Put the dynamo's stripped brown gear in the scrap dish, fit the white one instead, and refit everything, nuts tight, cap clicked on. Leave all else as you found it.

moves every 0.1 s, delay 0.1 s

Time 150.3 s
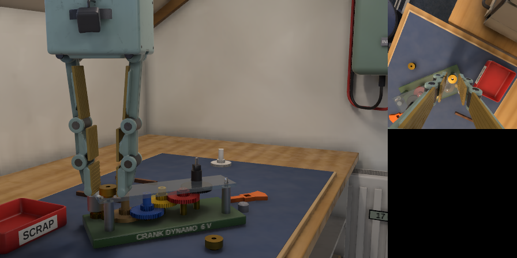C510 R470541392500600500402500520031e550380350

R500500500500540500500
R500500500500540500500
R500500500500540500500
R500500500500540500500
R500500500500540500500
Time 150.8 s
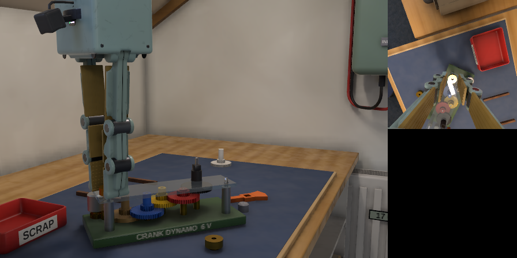C510 R470541392500600500450500586031e550380350

R500500500500540500500
R500500500500540500500
R500500500500540500500
R500500500500532500500
R500500500500516500500
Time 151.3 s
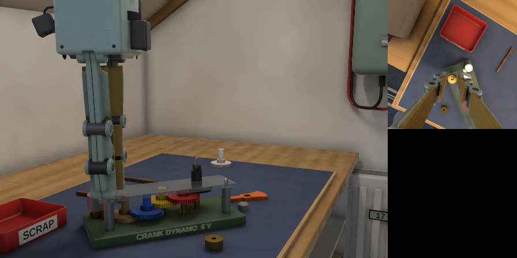C510 R470541392500600500519500598031e550380350

hold
hold
R500499500500500500483
hold
hold
hold
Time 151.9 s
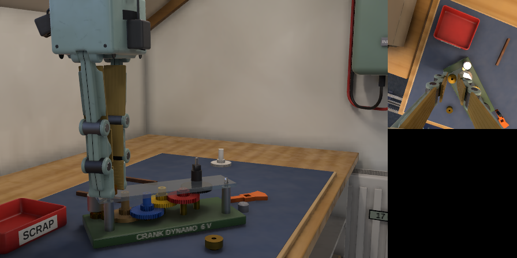C510 R470541392500600500523500597024e550380350

hold
R500500500
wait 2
R500500500500483500500
R500500500500466501500
R500500500500459501500
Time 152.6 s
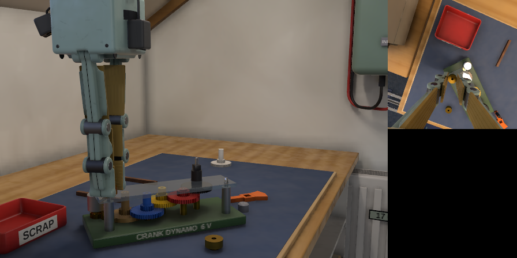C510 R470541392500600500506500600023e550380350

R500500500500459500500
R500500500501460499500
R500500500501460500500
R500500500500460500500
R500500500500460500500
